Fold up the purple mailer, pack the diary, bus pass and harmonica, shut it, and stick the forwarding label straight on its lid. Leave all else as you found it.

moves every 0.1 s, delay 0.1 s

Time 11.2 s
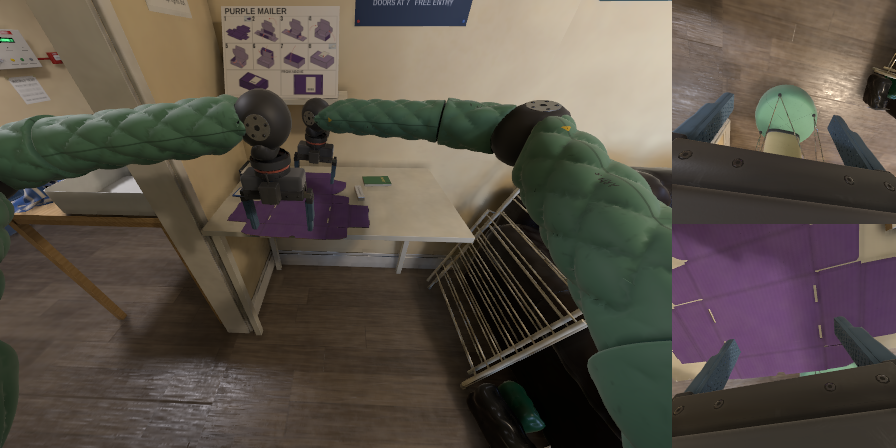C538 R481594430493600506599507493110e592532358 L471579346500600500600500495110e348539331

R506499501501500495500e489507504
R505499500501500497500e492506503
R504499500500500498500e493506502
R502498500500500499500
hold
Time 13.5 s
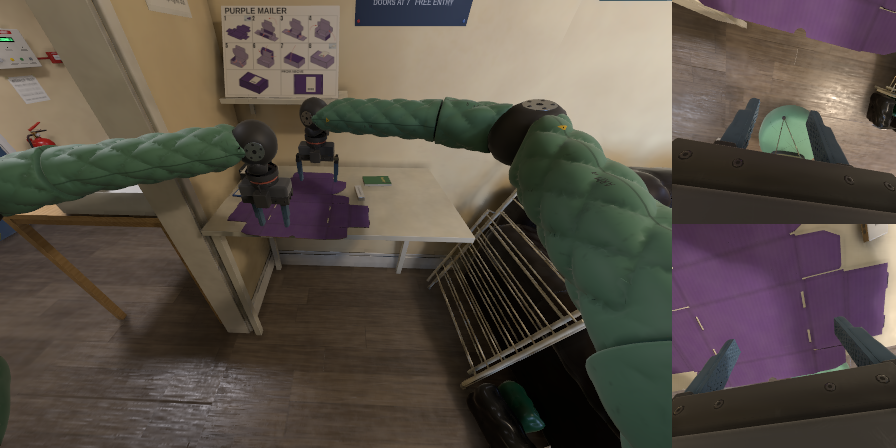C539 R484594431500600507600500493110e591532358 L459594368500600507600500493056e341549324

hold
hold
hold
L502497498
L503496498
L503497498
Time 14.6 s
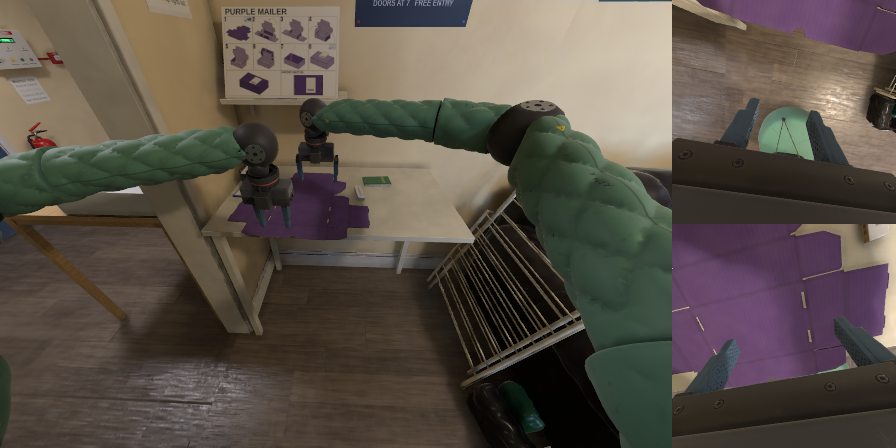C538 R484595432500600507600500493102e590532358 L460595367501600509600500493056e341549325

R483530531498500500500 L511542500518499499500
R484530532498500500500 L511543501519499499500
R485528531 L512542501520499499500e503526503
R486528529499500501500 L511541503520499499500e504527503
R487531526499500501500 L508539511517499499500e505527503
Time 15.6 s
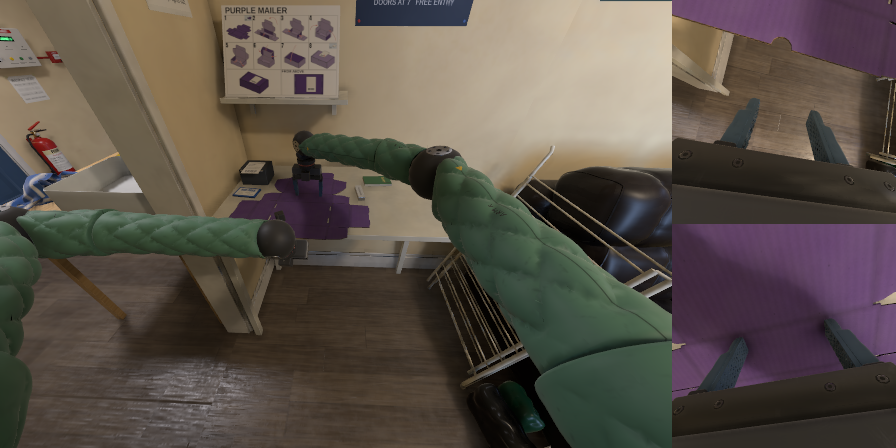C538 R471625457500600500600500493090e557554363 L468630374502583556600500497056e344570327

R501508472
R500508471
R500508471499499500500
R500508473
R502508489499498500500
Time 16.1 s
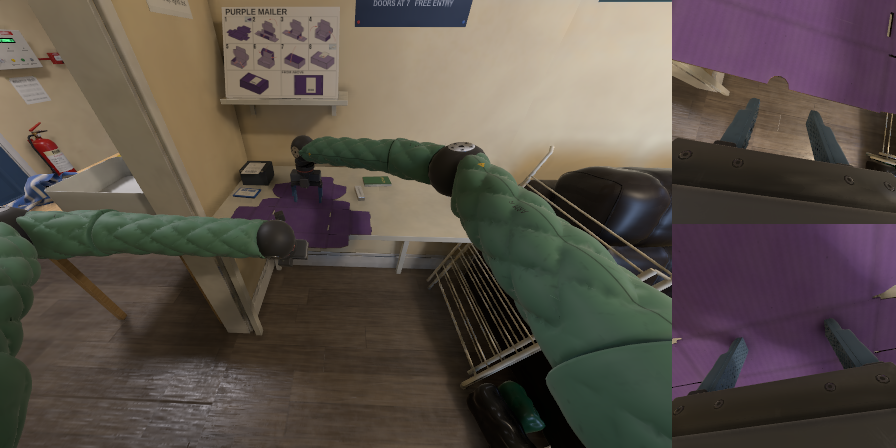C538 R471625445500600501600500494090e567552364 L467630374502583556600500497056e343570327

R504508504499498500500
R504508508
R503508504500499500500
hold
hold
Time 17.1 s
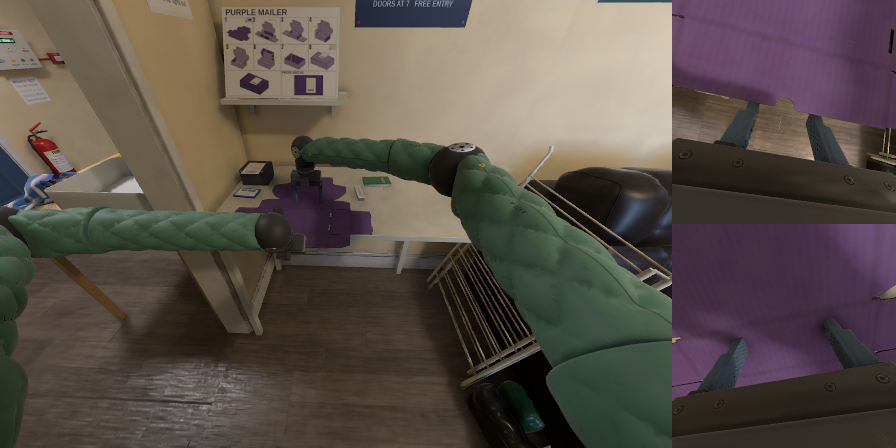C538 R472625445500600500600500496090e568553364 L466628379503583556600500495056e342569326

L501458507e501480502
L501454512e500478502
L502454516
R501508498 L502454521
L502458524
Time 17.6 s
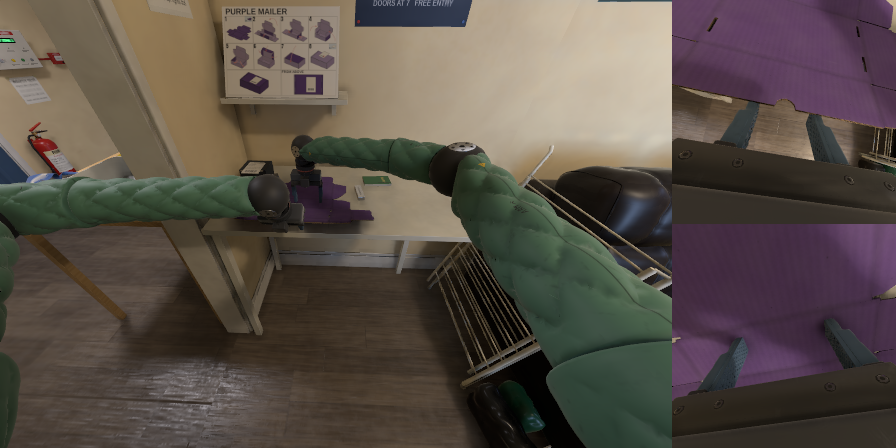C538 R472625445500600500600500496090e568552364 L466605384503583556600500495056e342557327

L502460528e508482507
L503463530
L503466532
L503469535
L503473537e514492512
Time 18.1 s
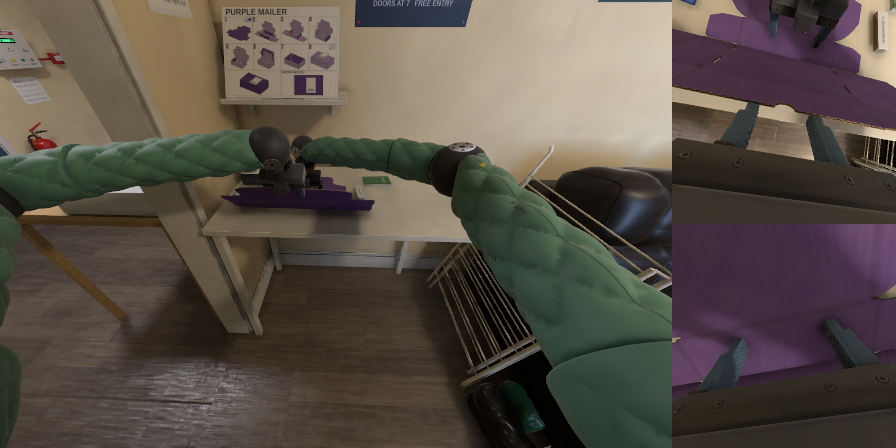C538 R472625445500600500600500496090e568553364 L467586400503583556600500495056e346549330

L503478537e514492512
L503482539e516493513
L503487534
L501496505
L499505476
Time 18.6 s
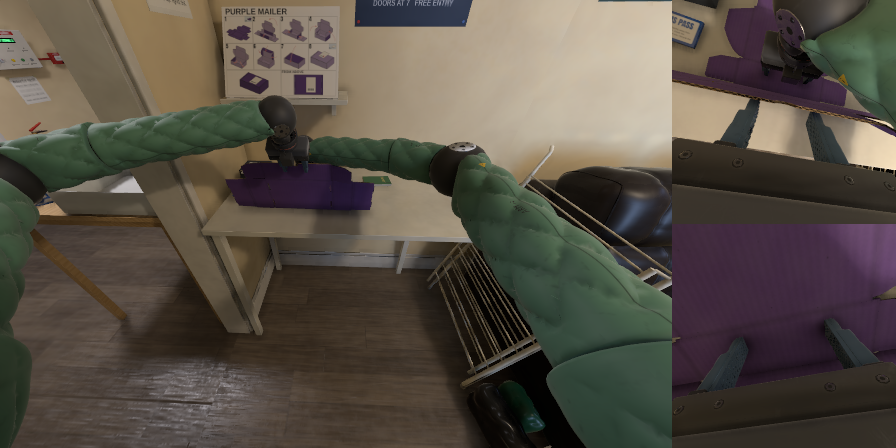C538 R472625445500600500600500496090e568552364 L468578418503583555600500495056e353544336

L498513462
L498517460e490510491
L500522461e491511492
L500526462e491513492
L499529466e491515492
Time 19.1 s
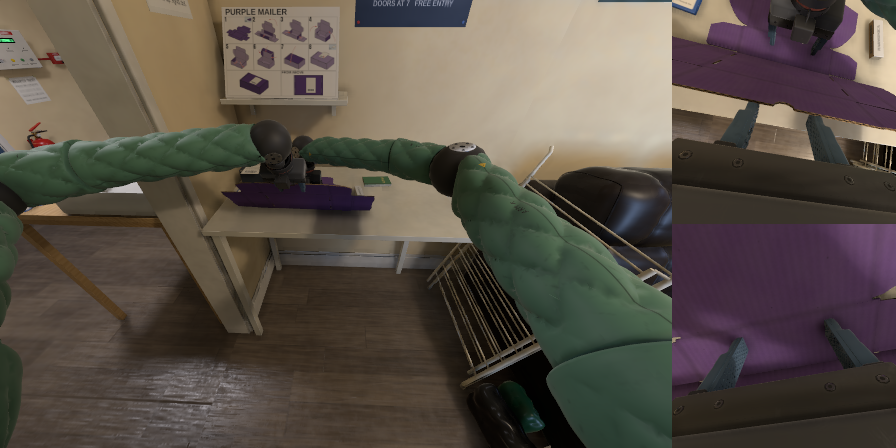C538 R472625445500600500600500496090e568552364 L467587399503583556600500495056e347547331

R501507497 L499532468
R501504497 L499536471
R501497496 L500536475
R500481487500500500500 L500540478e496521496
R499466477499501500500 L500541481e498519497
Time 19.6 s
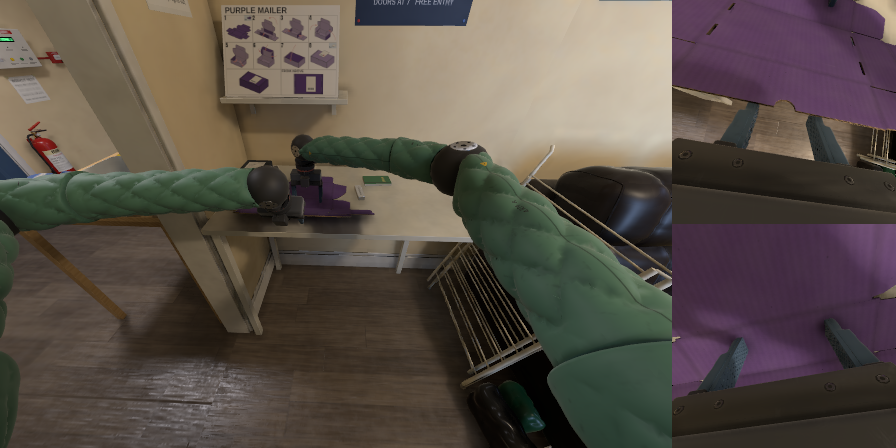C539 R472624443500600500600500496090e569552363 L466606383503583556600500495056e343556326

R504471468495501500500 L500532486e500518498
R509487461490501501500 L500525490
R513498460488500501500 L501515495
R512500462487500501500
R510508467487500501500 L501499500
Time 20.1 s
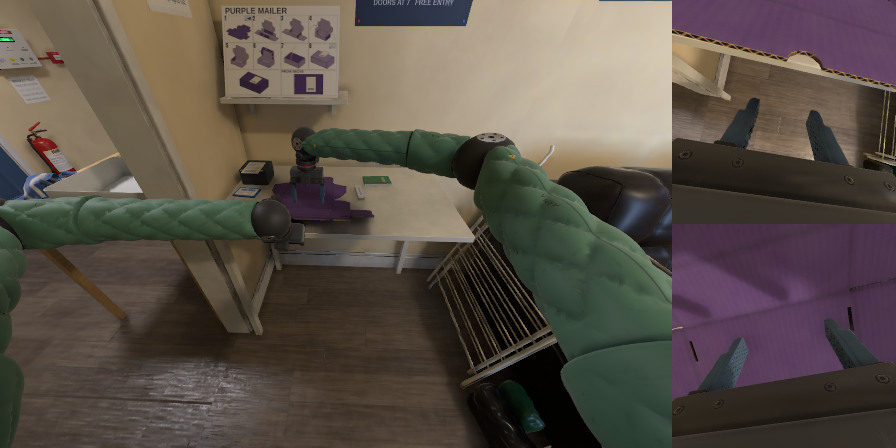C538 R475615425499599486600500495090e579547362 L466621379503583556600500495056e342564325

R507516474488500500500
R504517485492500500500 L500498501
R502514495 L501499502
R501514498 L501499503
R501513499 L501498503
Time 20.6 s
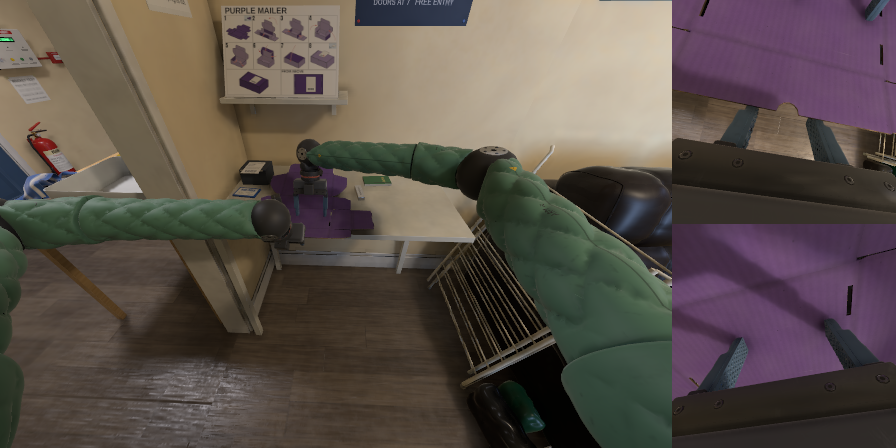C538 R477623417499596473600500495090e583554362 L466621379503583556600500495056e342564325

R501513499
hold
hold
hold
hold
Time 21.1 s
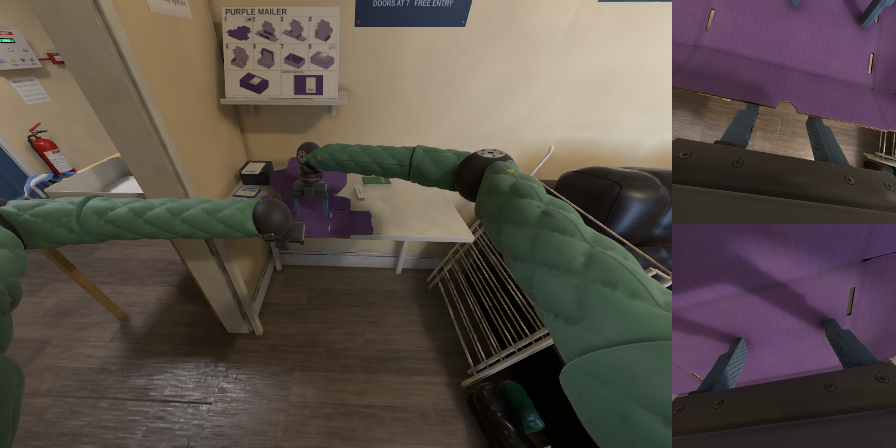C538 R477624417499596473600500495090e583555362 L466621381503583556600500495056e342564326

R502507499500500500500 L503487507498500500500
L504478515496500501500
L504478520496500501500
L504482522496500500500e507489508
L504487524495500500500
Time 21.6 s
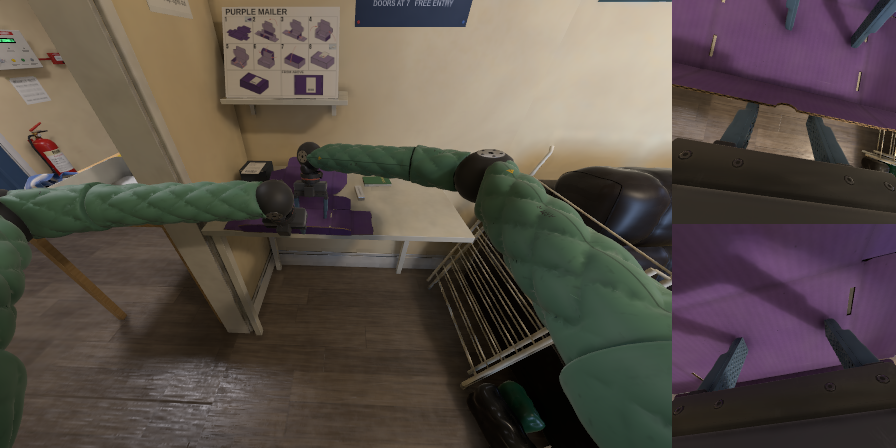C538 R477624418499596472600500495090e583556362 L467614388502586551600500495056e344561329

L502493526495500500500
L502500527493500500500
L502505526492500501500
L503511523489500501500
L502513519488500501500
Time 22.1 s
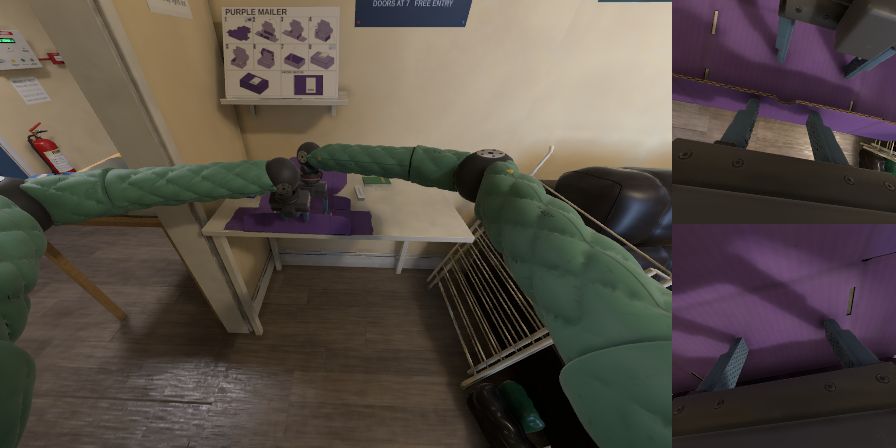C538 R477624418499596472600500495090e582556362 L467614401502592539600500495056e349558334

L502509511492500500500e512502510
Re494506501 L501502503497500500500
L500495493499500500500
L499488484499500500500
L499487477
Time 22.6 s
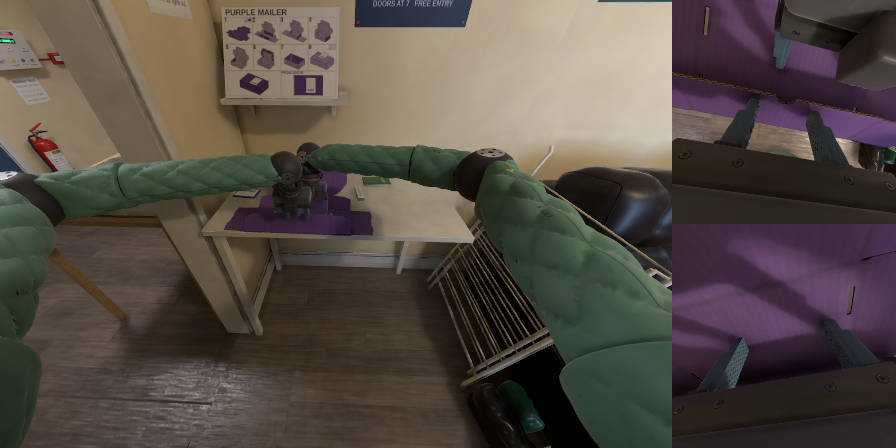C538 R477625418499596473600500495090e582555362 L467615403502596528600500495056e352557336

L500490473499500500500
L499498465
L499504461498500501500
L500504474
L501501490499500500500
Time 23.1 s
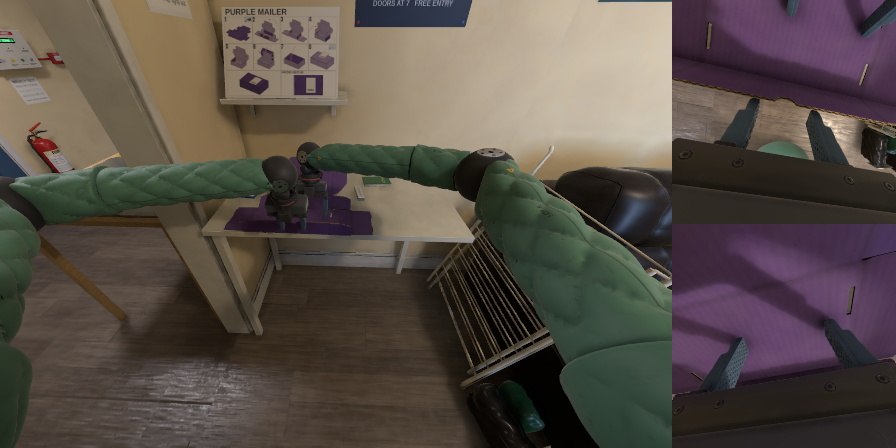C538 R477625418499596473600500495090e582555362 L467613388501596527600500495056e347557332

hold
hold
hold
L504496492502514502485
L508494486504528504500e496495497
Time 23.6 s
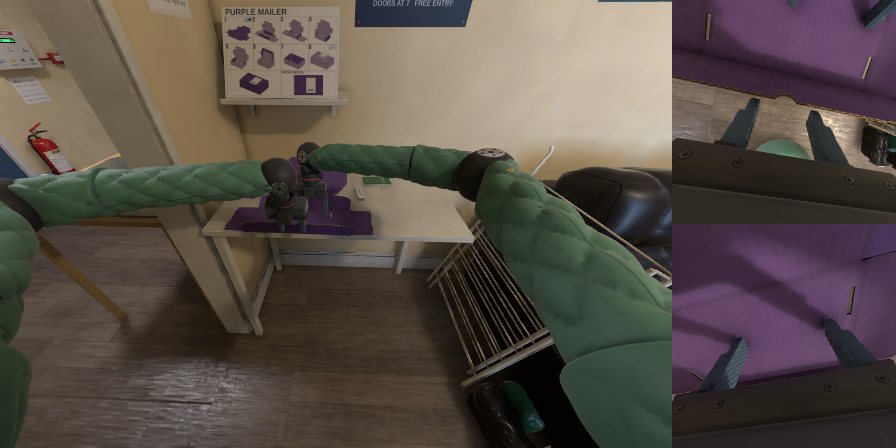C538 R477625418499596473600500495090e582555362 L467614386501597526600500495056e347557332

L508492484505534504500
L505491486505535504500
L497492494505536504500
L491492503505535504500e484497483
L488493508506536505500e485496483
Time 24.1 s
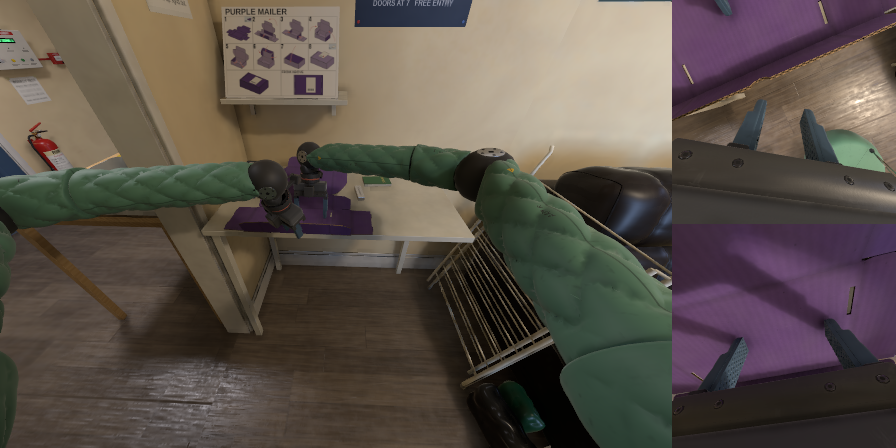C538 R477624418499596473600500495090e582555362 L468610380513594531574511434041e342555327

L488495510506536505500e486498484
L488496510505536505500
L489495510505535504500
L487495511505533504500
L486497512504529504500
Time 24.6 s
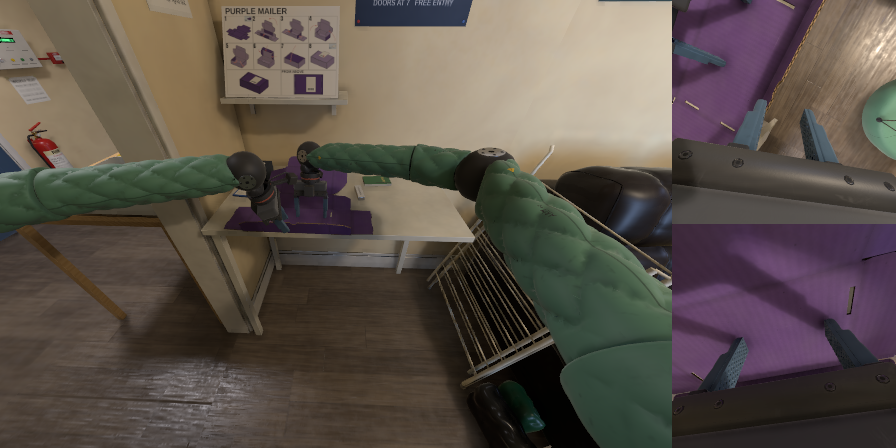C538 R477624418499596473600500495090e583555362 L461607386525593527517524404041e334553318

L491508511503517502500
L498521509501506501500e501509503
L501527507e504508506
L502526507
L501522505
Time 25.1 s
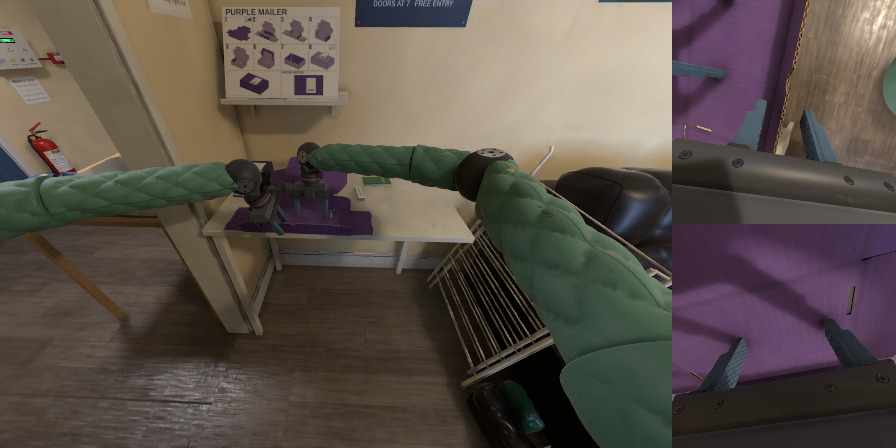C538 R477625418499596473600500495090e583555362 L458617391528593524494527404041e333556316

L500516504
L501507502
hold
hold
hold
R507490507502500503460 L500499499500500500460
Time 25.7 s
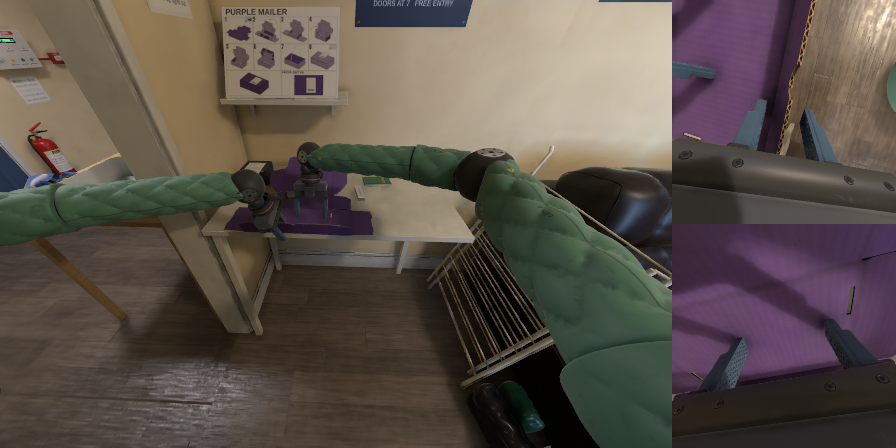C538 R477625418499596473600500495090e583555362 L458623393528593524495527404041e334559317

R514475517505500507460 L501499500499500500500
R525470525507501510460 L502498505493500500500
R534477527507501511460 L502497510486500500500
R539485529507501511460 L502499514482500501500
R539488530508501511460 L502501513483500501500
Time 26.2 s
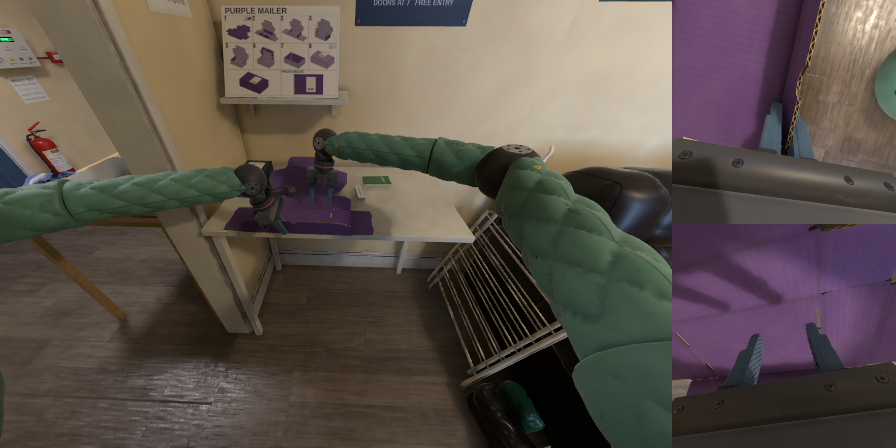C538 R487615427486597481599513495050e595553359 L458622395528595514495516401003e337558320

R539489530508501511465 L501501507489500500500
R538488529507501510500
R538487529507501510500 L500505499
R538487530508501511500 L500509499
R532490535508501511500 L501509499
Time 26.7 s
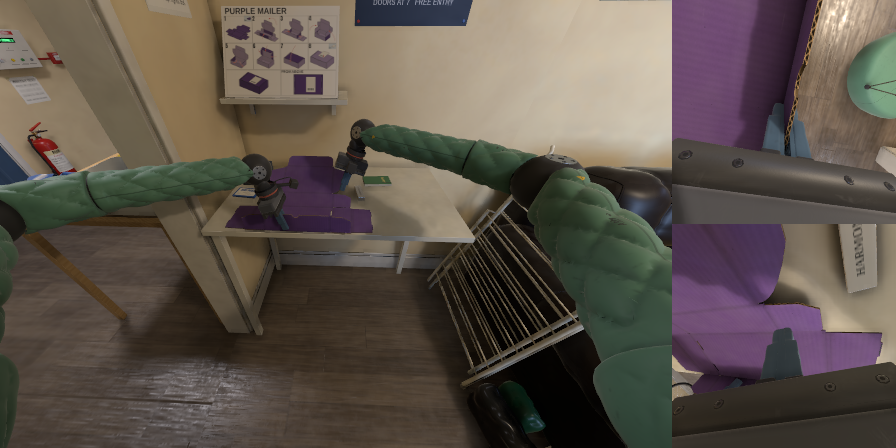C539 R505610442469595493595531496000e612556353 L458622399527596498495500400003e341559325

R524492541508502511500
R510495545508502511500 L501510499
R499499546507501510500
R494511539506501507500
R493522528504501505500
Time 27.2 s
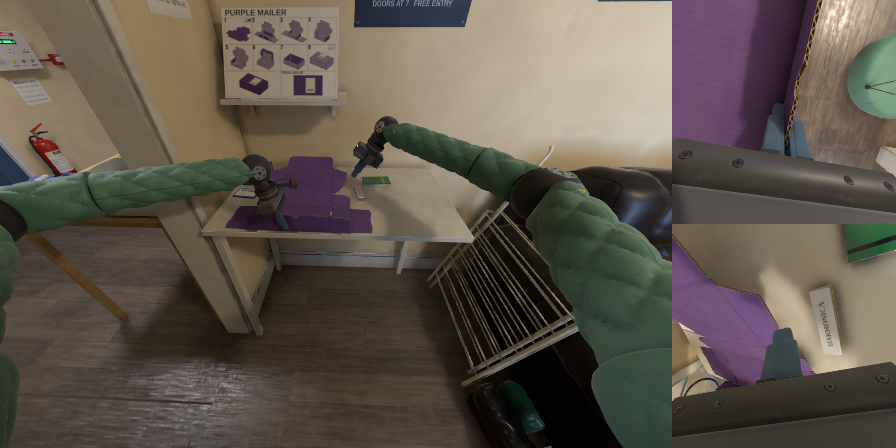C538 R517606467448585508585552500000e611563354 L457623400527596498495500400003e341559326

R489518515
R485508504501500501500
R488501499
hold
hold
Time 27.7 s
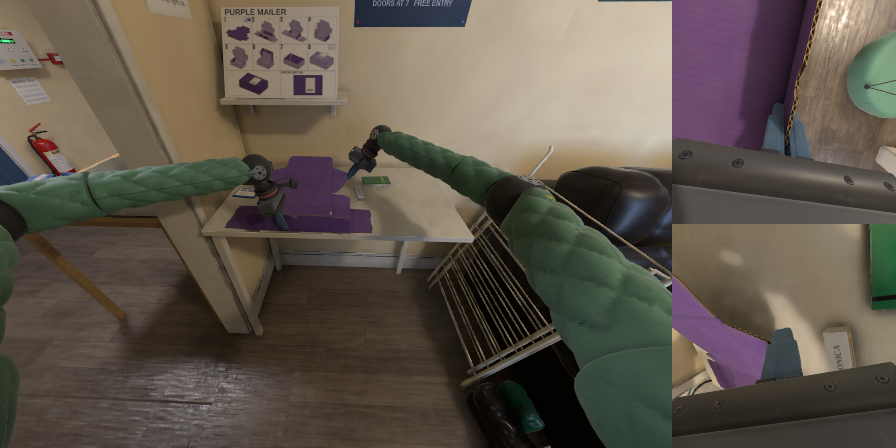C538 R512613475444582511583556502000e602568357 L457622399527596498495500400003e341559326

hold
R500480492 L502509499
R499464485499500501500
R497468485493500503500
R494485489485500506500
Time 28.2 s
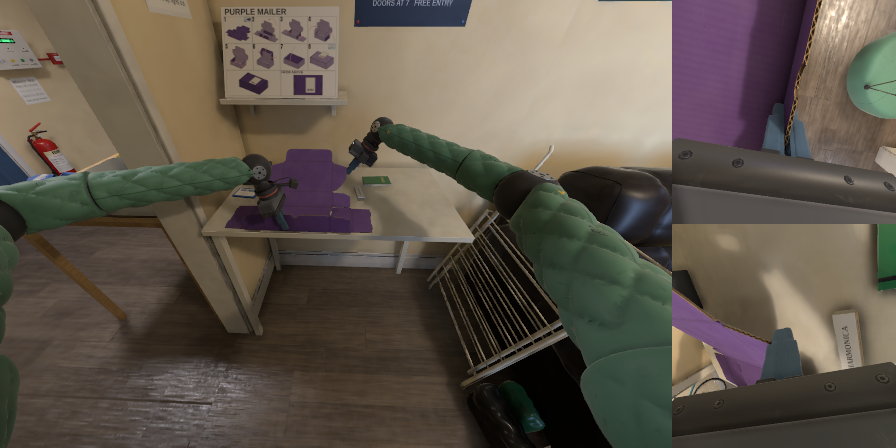C538 R511604471444582510583556501000e606565356 L457622399527596498495500400003e341559326

R492492491481500508500
R491492490480500510500
R484487482478502512500 L502509498500501500500
R476483474477503514500 Le506503506
R472483470480504515500e493518500 L502509497
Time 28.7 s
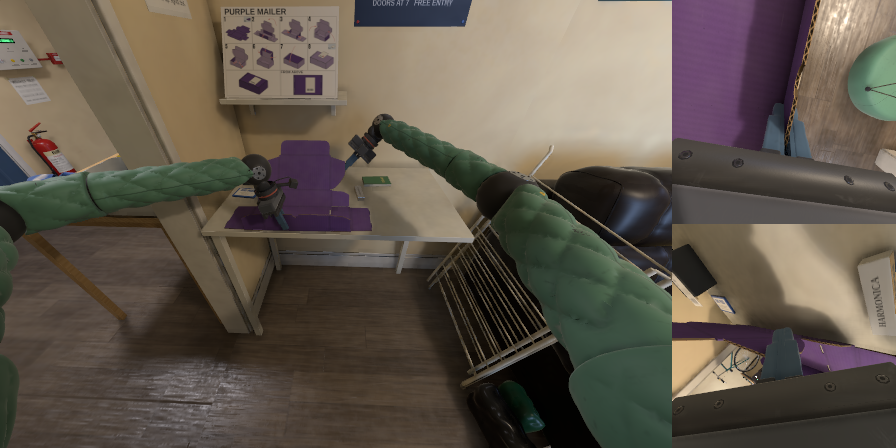C538 R506598465430570483571566476000e597566358 L457622400527596499497500400003e341559325

R469486469486505515500
R474488470498504511500
R484488472509502506500
R492487472516501503500
R496489472520500500500
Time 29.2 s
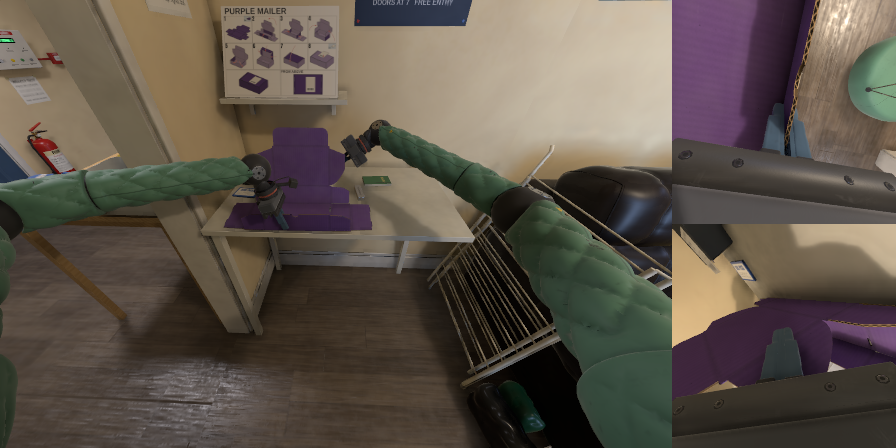C538 R494591449418554484557576469000e608574354 L457622399528596500497501400003e341558325

R499491471522500499500
R500493470522500499500
R500496470522500499500
R499498470521499500500 L502508498
R499501471513499500500 L502504498
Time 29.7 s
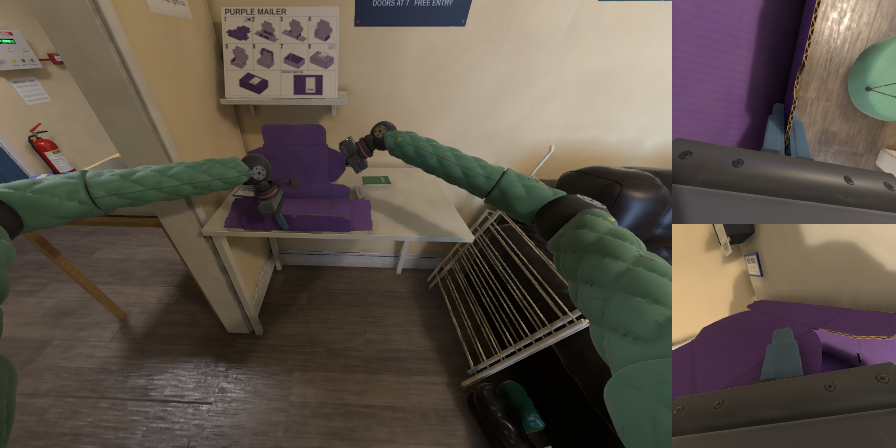C538 R492587434419558508558582502000e627574345 L457622400528596499496500400003e340558326

R502503474505500500500 L504501498
R517501482 L519500498
R533500491 L535500498
R542499497499499500500 L544500497
R541500497 L544500497e529500527
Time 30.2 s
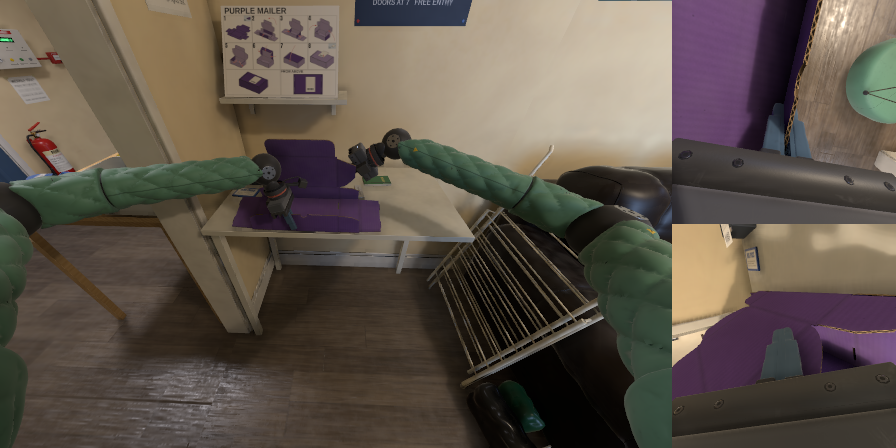C538 R502588425418556513558581509000e640575337 L467622399528596499495500400003e345558330

R540499497 L543500496
R538499497 L542500497500500500500
R540499498 L543500497
R540500498 L542500497
R540499498500499500500 L542500497e535501524
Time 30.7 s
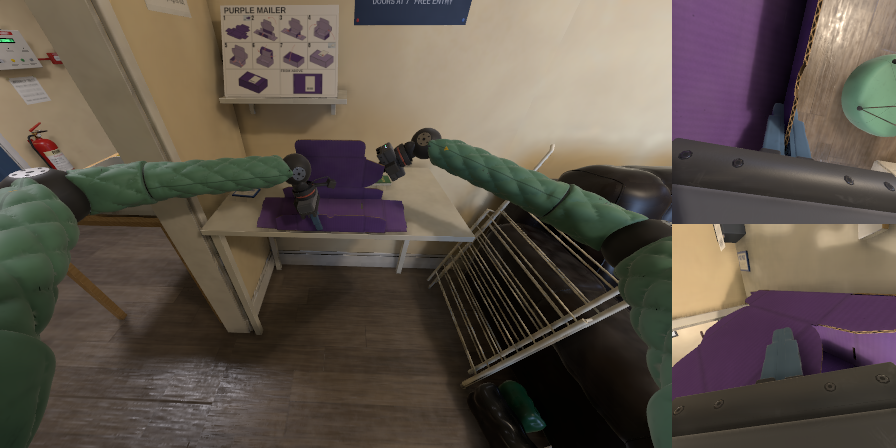C538 R523588424418556512558581509000e652577326 L488622398528596498496500400003e359558342

R540499498 L543500497500499500500
R539499498 L543500497
R536499502498500499500 L539500498
R523498522491500500500 L525500498
R508497542482500500500
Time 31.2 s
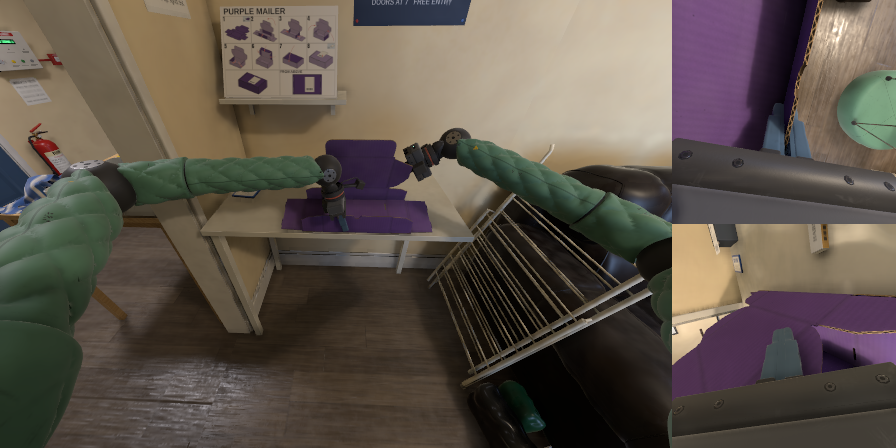C538 R542588424418557511557581509000e660577317 L508622397528596498497499400003e375558353

R498501549473499500500e446491552
R498506547468500501500 L498500500
R504509541473500499500
R511511533483499496500
R515510527491498494500
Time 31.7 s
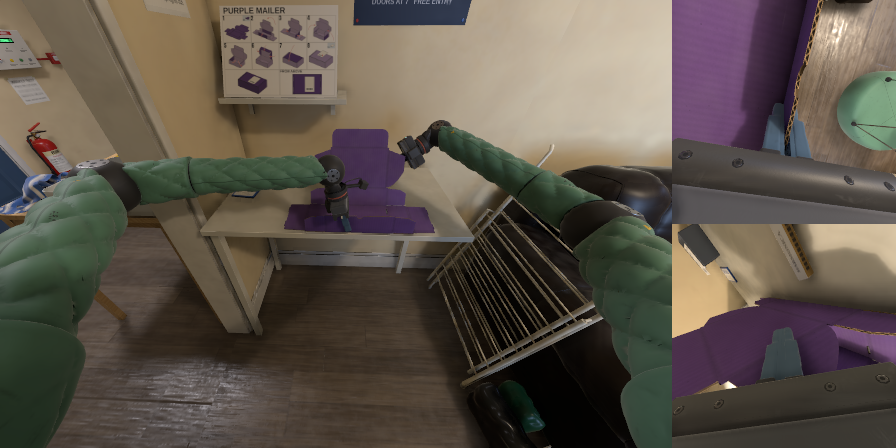C539 R547592449418555483558576471000e637573338 L510622397528596498497499400003e377558353

R515511527493498493500
R510508519495498495500
hold
R501499500
hold
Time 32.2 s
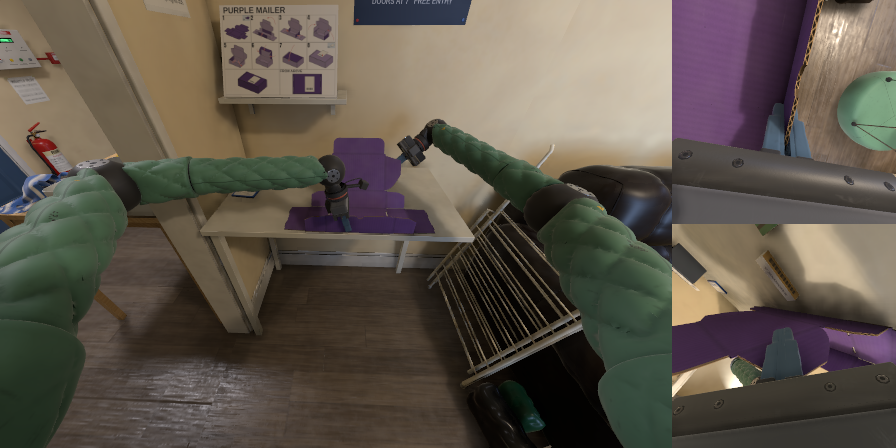C539 R552597459423559475564569466000e621569348 L510622396528596499497500400003e377558353

hold
hold
R498499499
R497499499
hold
hold
